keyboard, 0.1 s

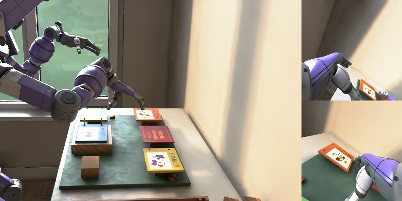R -89 512 1438, 3 100 1, 99 -3 15, 96, tips 15 -27 114, 21 121 115, 4 121 116, -13 121 112. L -300 316 1740, 62 45 -64, -72 0 -69, 96, tips 15 12 123, 21 -106 124, 4 -106 125, -13 -107 122. Base. Camera 625, 1 31 95, 100 -5 0

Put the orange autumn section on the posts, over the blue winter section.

R> d15 f1 w19
